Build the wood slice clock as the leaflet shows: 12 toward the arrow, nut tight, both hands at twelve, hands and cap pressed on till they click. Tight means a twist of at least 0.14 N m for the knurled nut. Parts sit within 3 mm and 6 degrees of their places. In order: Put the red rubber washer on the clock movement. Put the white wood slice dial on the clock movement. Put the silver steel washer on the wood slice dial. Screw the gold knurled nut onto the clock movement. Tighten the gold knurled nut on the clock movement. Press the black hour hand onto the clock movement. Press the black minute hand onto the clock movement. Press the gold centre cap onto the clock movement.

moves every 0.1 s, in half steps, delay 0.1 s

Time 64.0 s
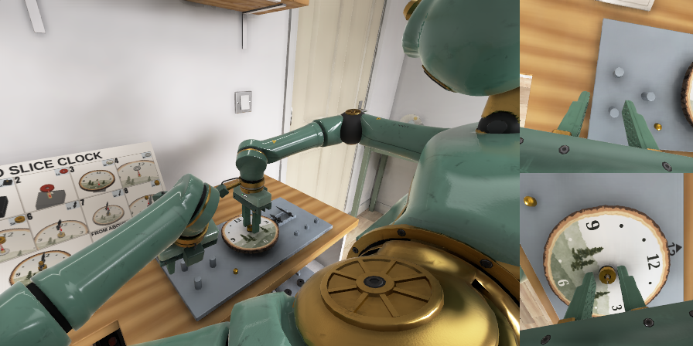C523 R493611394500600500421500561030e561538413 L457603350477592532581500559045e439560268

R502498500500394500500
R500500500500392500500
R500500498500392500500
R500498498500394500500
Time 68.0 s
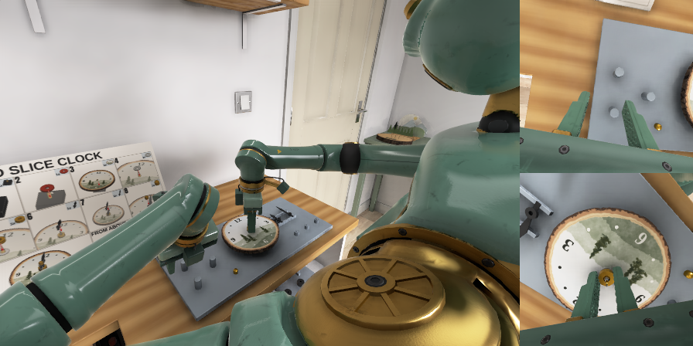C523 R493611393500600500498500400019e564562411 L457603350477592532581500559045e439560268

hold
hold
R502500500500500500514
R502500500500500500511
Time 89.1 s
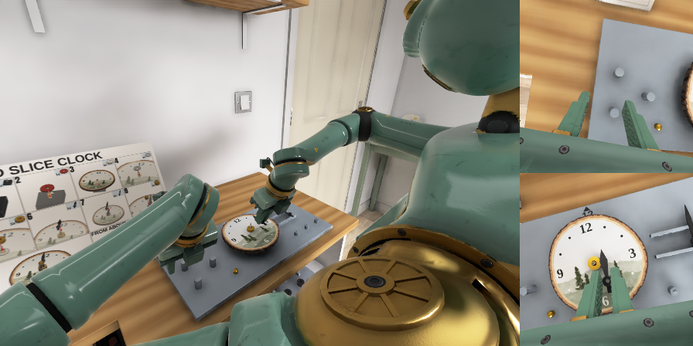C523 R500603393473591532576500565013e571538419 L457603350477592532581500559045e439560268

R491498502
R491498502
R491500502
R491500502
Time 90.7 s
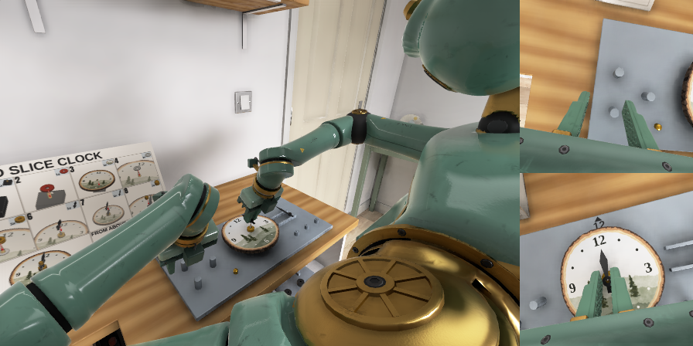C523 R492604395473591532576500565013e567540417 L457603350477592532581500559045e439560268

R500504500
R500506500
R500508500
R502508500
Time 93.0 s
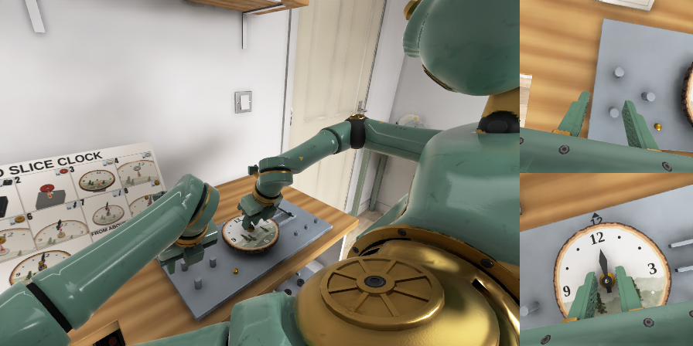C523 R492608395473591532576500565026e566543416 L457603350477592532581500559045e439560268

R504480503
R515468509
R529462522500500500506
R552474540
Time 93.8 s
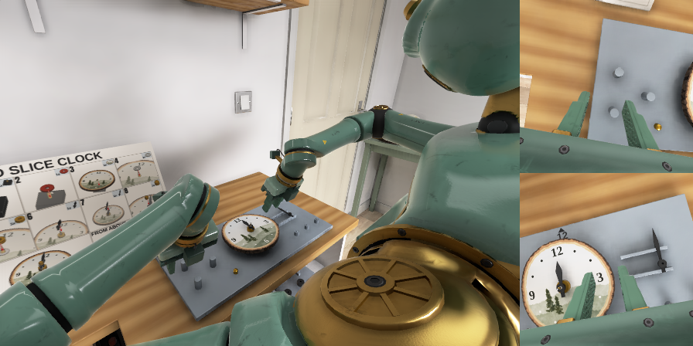C523 R511603411472591532576500565032e590538426 L457603350477592532581500559045e439560268

R566526551
R553524542
R541522532
R527516521
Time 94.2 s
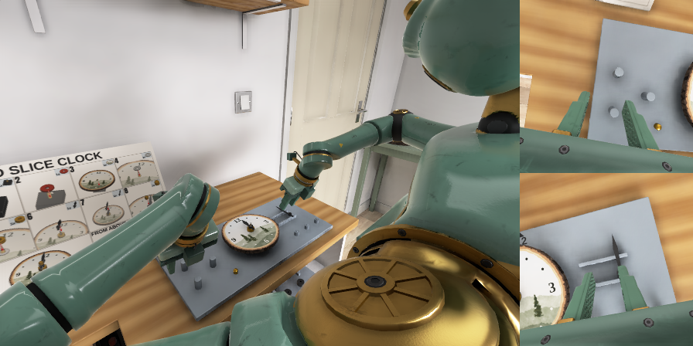C523 R523608421472591532576500565032e605541428 L457603350477592532581500559045e439560268

R516510511
hold
R502500500
hold
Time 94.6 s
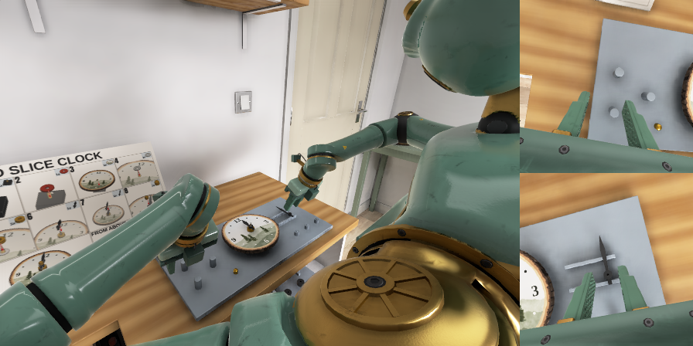C523 R525610423473591532576500565032e607542428 L457603350477592532581500559045e439560268

hold
R498502502500500500496
R497506504
R497516504500498498500
R497522504
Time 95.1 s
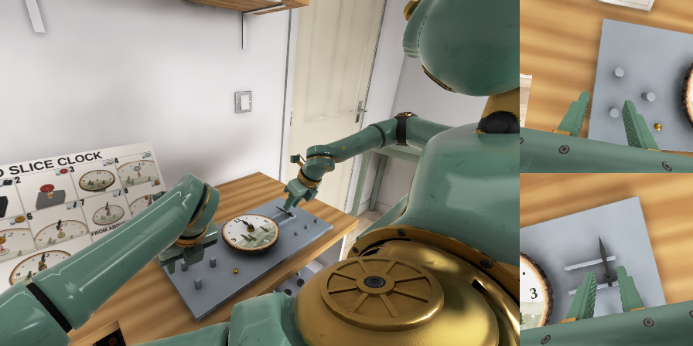C523 R525612423473591532576500565028e606543428 L457603350477592532581500559045e439560268

R497520504500498500500
R500516500
R500512498
R500508500
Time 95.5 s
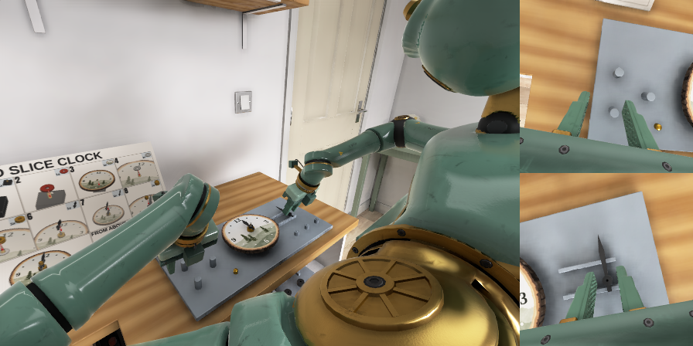C523 R524616424473591532575500566028e606545428 L457603350477592532581500559045e439560268

hold
hold
R500498498500500500481
hold
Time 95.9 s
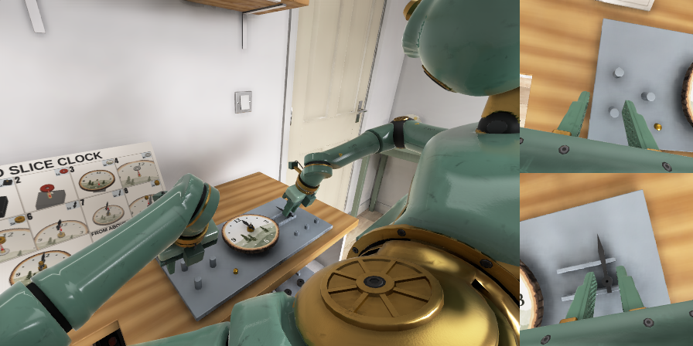C523 R524616424473591532575500566012e606546428 L457603350477592532581500559045e439560268

hold
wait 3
R500490500
R500480498
R496466491
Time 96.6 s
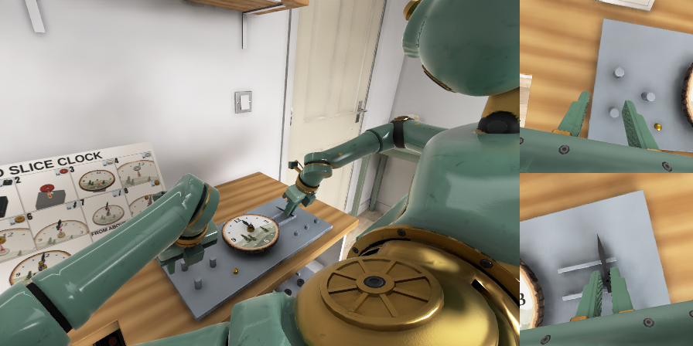C523 R524614424473591532575500566013e606545428 L457603350477592532581500559045e439560268

R485454481
R469452460e458468498
R452456440e434470494
R444468431500502500500e421480489
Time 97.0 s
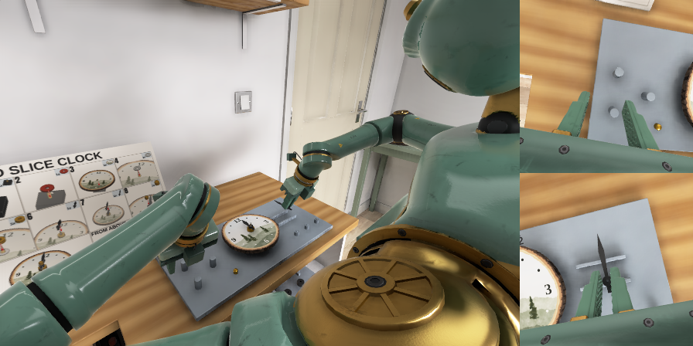C523 R519606417473591532575500566013e597539427 L457603350477592532581500559045e439560268

R443480426e412488482
R444490431
R449496436
R459500446
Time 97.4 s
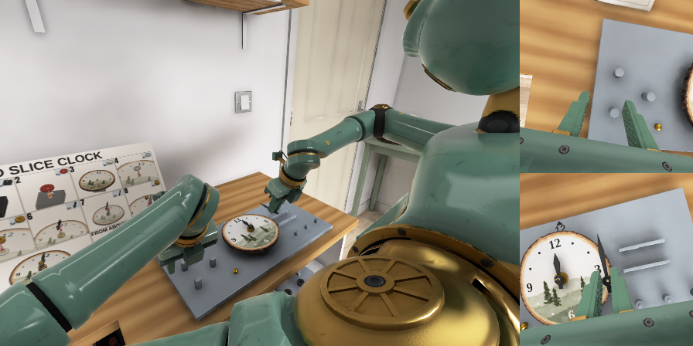C523 R505602400473591532576499565013e579537422 L457603350477592532581500559045e439560268

R469500460
R479502472
R487502483
hold
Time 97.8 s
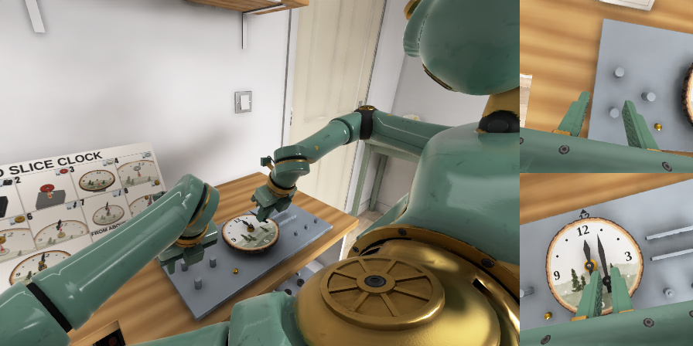C523 R500602393473591532576500565013e571538419 L457603350477592532581500559045e439560268

R498498498
hold
hold
hold
R498500502
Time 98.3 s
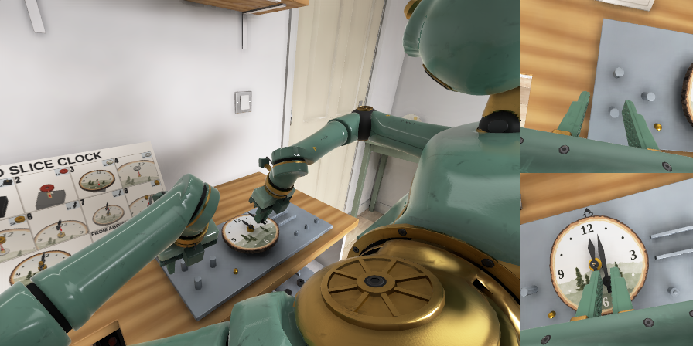C523 R499602393473591532576500565013e571538419 L457603350477592532581500559045e439560268

R493500503
R491498502500502500500
R492498501
R492498501
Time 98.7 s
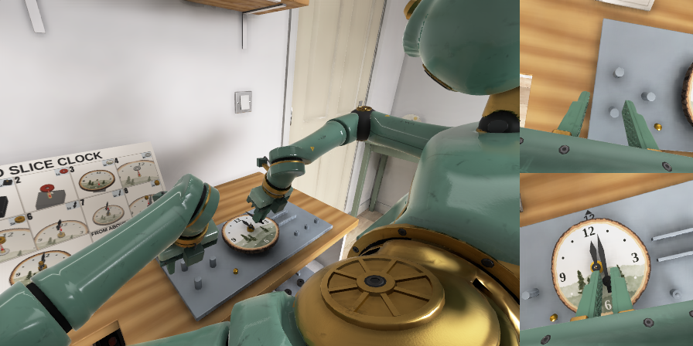C523 R498602394473591532576500565013e570538418 L457603350477592532581500559045e439560268

R489498502
R489498502
R492500501
R491500502
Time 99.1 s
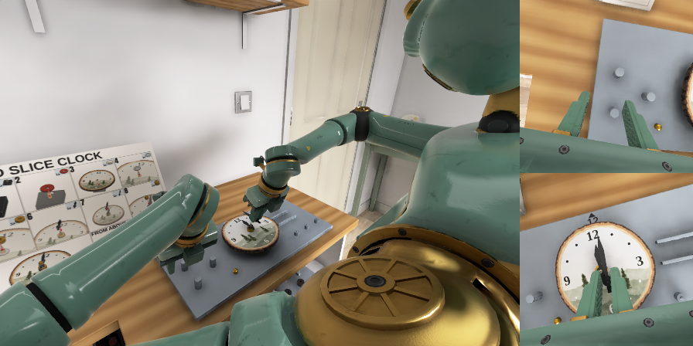C523 R495602394473591532576500565013e569538418 L457603350477592532581500559045e439560268

R491500502
R492500501
R491500502
R491500502
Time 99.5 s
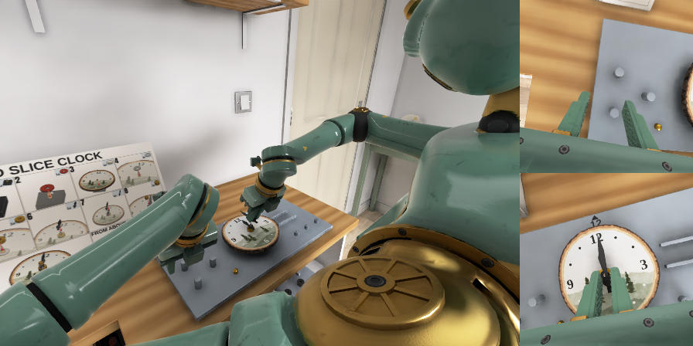C523 R493602395473591532576500565013e567538417 L457603350477592532581500559045e439560268

R494502501
R496504501
R498506502
R498504500
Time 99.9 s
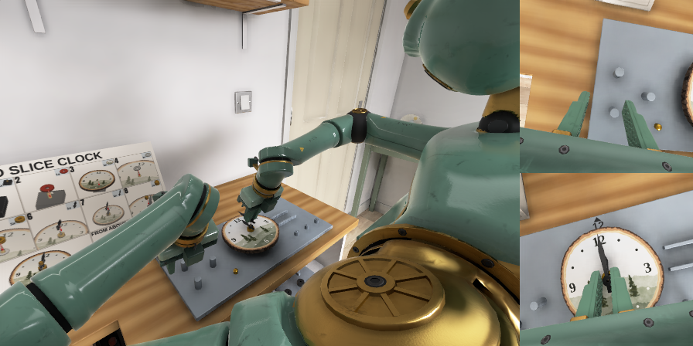C523 R492604395473591532576500565013e567539417 L457603350477592532581500559045e439560268

R500502498
R500502498
R502504500
R502508500
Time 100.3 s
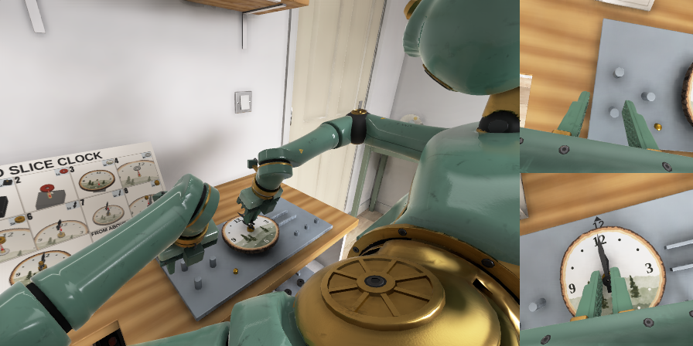C523 R492605395473591532576500565013e566540416 L457603350477592532581500559045e439560268

R500510500
R500508500
R500506498
R500506498
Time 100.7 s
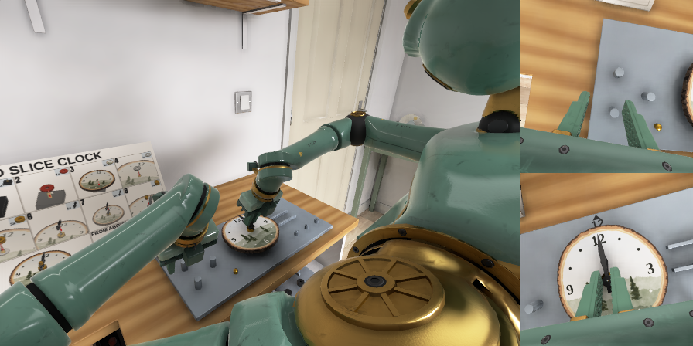C523 R492607395473591532576500565013e566541416 L457603350477592532581500559045e439560268

R500506500
hold
R502504500
hold
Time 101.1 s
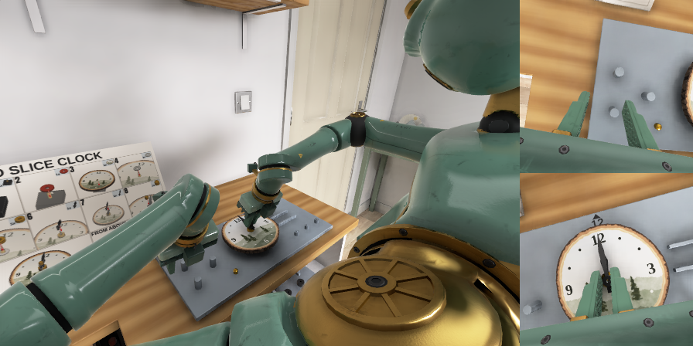C523 R492607395473591532576500565013e566542416 L457603350477592532581500559045e439560268

hold
R500502500 L507500503500502500487
R500500500498502500514 L517502507500504500500
R500500500498502500513 L530504512500508500500
R502496500500500500500 L543506518500514500500
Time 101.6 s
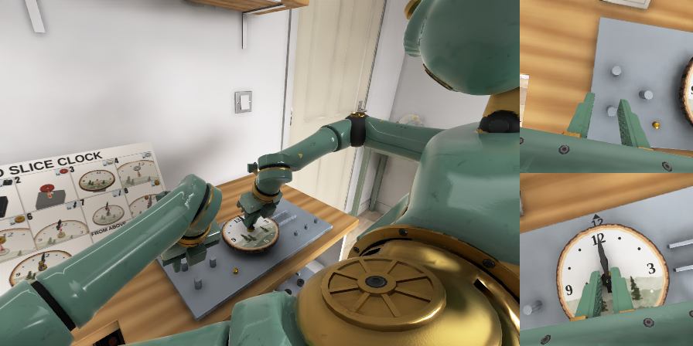C523 R492607395474591532577500564026e566542416 L460604351477592533582500557032e440560271

R502488498 L560510525500518500500
R504480501 L572514530500520500500e504500556
R519472510 L572518530500522500500e504492556
R539466521500500500519 L564518526500520500500e507492552
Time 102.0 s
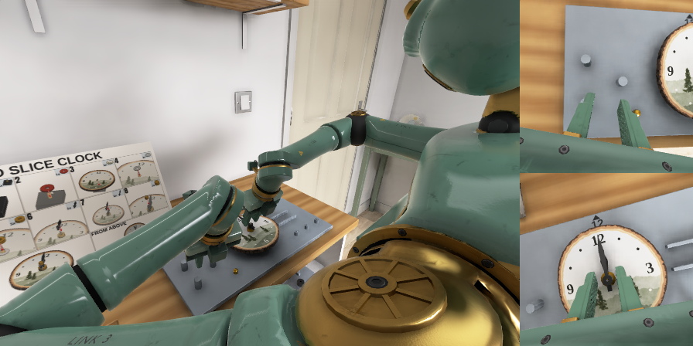C523 R492604396473591532577500564026e568539418 L473607357482592535589500545032e441561282

R563470532500498500500 L553520522500516500500e509500540
R582480542498498498500 L538520515500514500500
R589488547498498498500 L525516509
R589496549 L513510505500504500500
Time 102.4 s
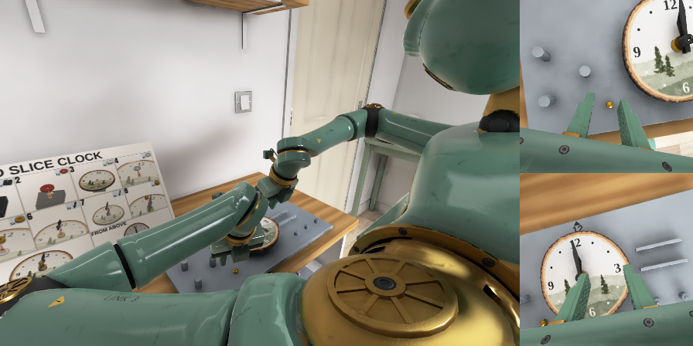C523 R510598405473591531576500565045e586536425 L484612362486592537594500534032e443562289

R590502549 L506504501
R591506547498498498500
R583510544
R576512541500498498500
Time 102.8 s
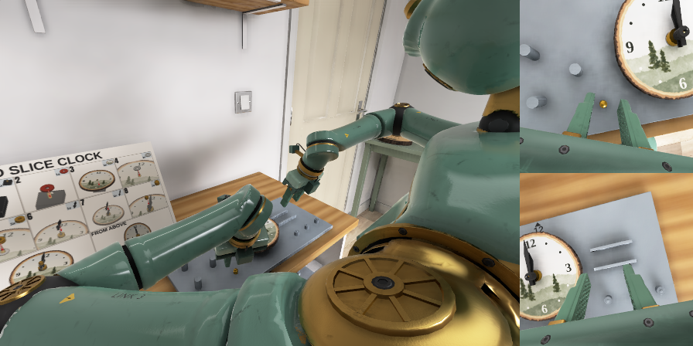C523 R527599415473592530575500566045e610537427 L484612362487592537594500533032e443562290

R563514534e574502494
R548514525
R532510516
R517508507
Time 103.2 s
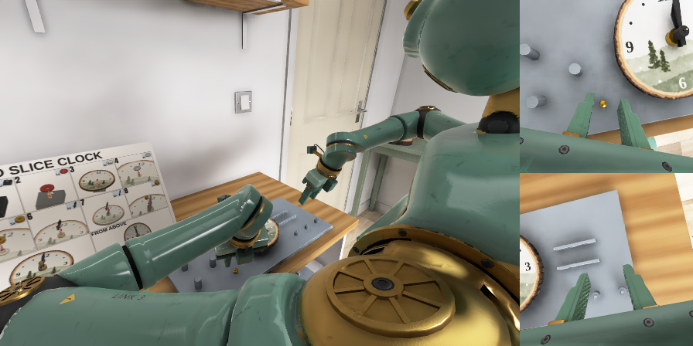C523 R540603422473592530574500567045e623538426 L484612362487592537594500533032e443562290

R507504503
hold
hold
hold
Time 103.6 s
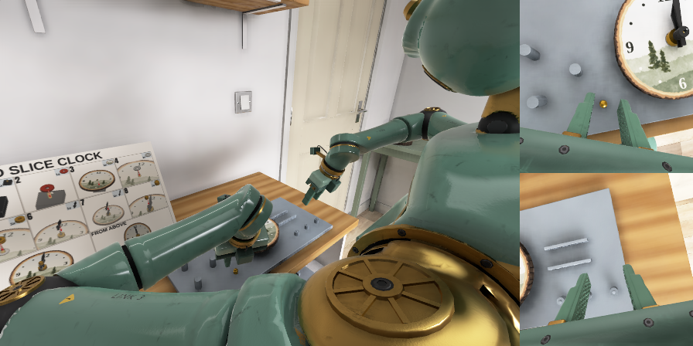C523 R541603422474592530574500567045e624538426 L484612362487592537594500533032e443562290

L500504500500502500494
L500510500
L498516498
L500520498
L500520500
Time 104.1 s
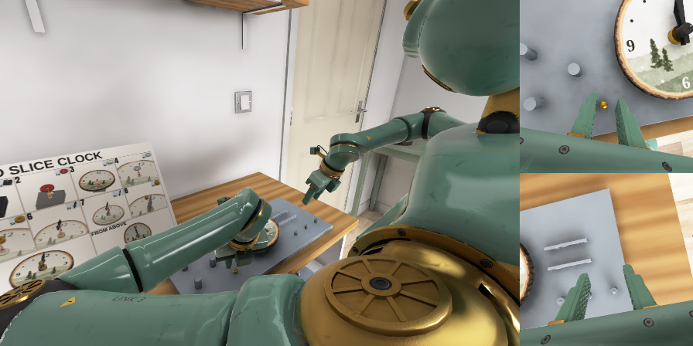C523 R541603422474592530575500567045e624538426 L484615362487592537595500532026e443564289

R502500498 L500518500e500500498
L500512500e498492500
L500506500e498492502
Le498496502
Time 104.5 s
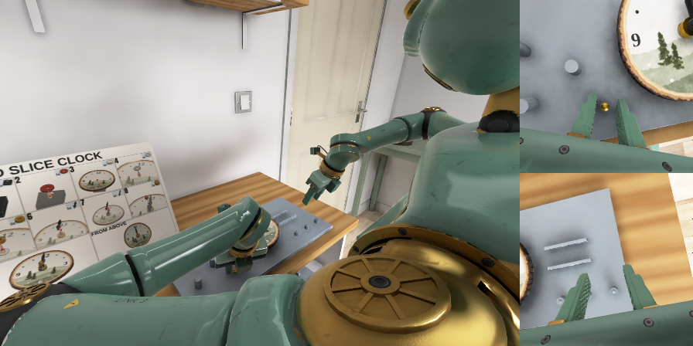C523 R541603422474592530575500567045e624538426 L484619362487592537595500532026e443564289

hold
hold
L502498498500500500481
hold
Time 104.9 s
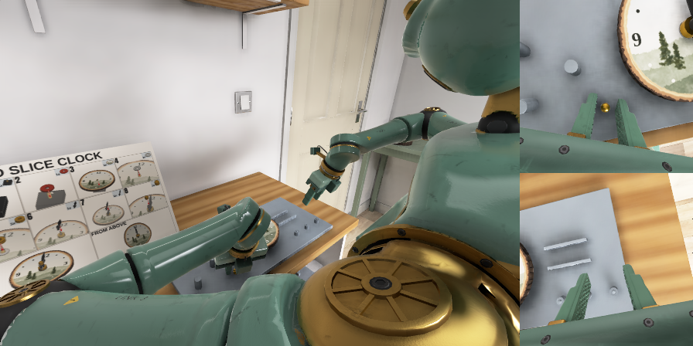C523 R541603422474592530574500567045e624538426 L484619362487592537595500532026e443564289

hold
hold
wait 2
L500490500
L500480500
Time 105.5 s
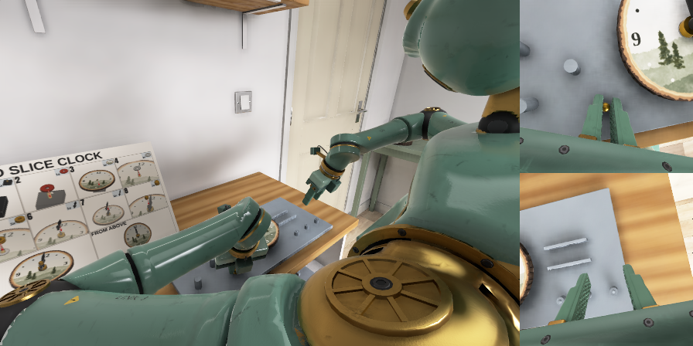C523 R541603422474592530575500567045e624538426 L484619362487592537595500532011e443563289

L503464507
L509450520
L520444544
L528446566
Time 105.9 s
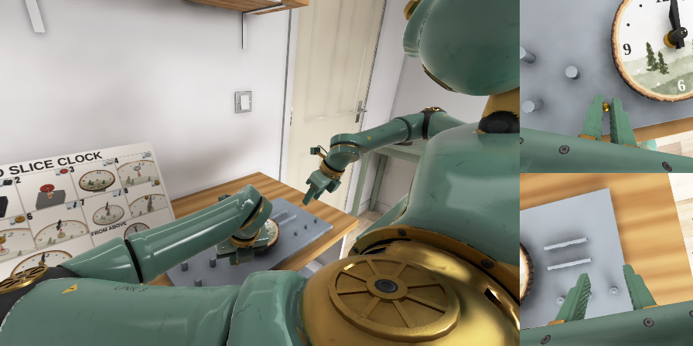C523 R541603422474592530575500567045e624538426 L485610365487592537595500532011e443558296

L530460577e526458578
L529474575e529462573
L525486562
L521494549502500498500
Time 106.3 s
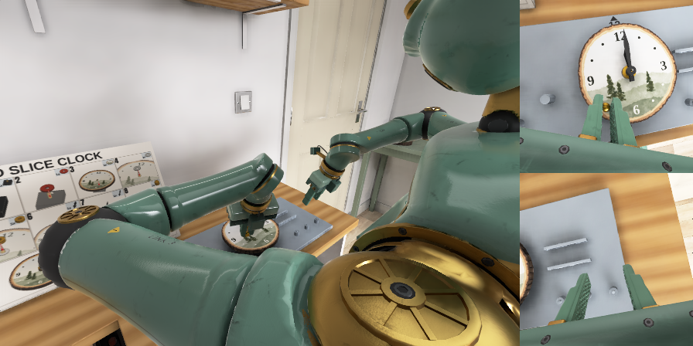C523 R541603422474592530575500567045e624538426 L492603382487592536595501532011e450552312

L514496535
L509500520
hold
hold
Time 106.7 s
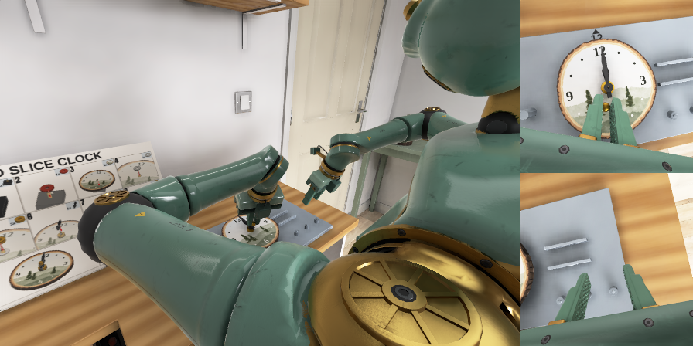C523 R541603422474592530574500567045e624538426 L494602389488592537595500533011e453552316

hold
L500498502
L499498506
L496498509
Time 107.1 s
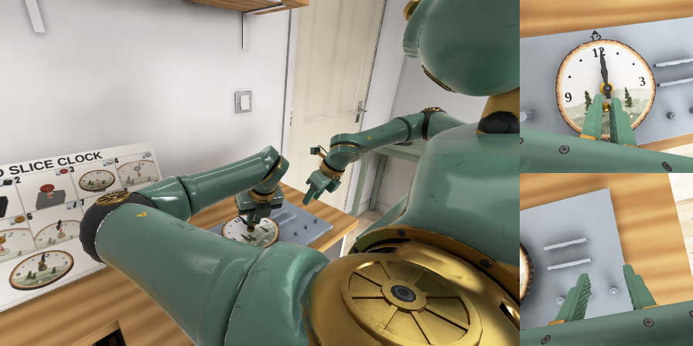C523 R541603422474592530575500567045e624538426 L494602389488592537595500532011e453552316

L496500509
L496500509
L496498509
L497498507
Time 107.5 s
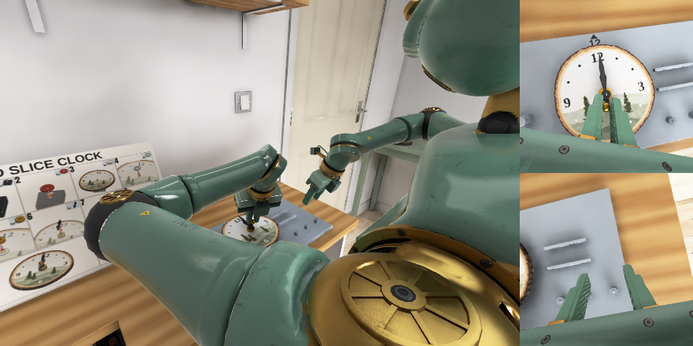C523 R541603422474592530575500567045e624538426 L493603391488592537595500532011e453552317

L499500508
L498502510
L496502509
L499504506
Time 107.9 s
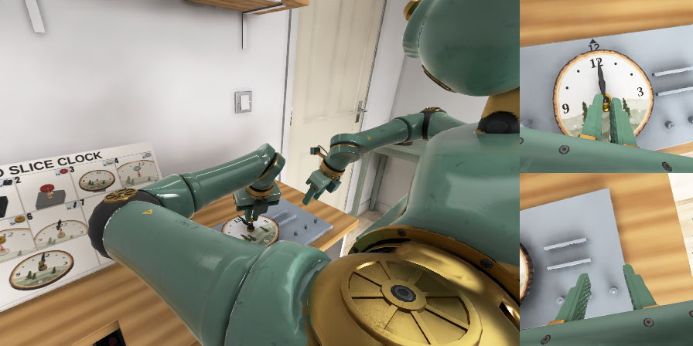C523 R541603422474592530575500567045e624538426 L492603394487592537595500532011e454552318

L500504502
L500504502
L500504500
L500504498
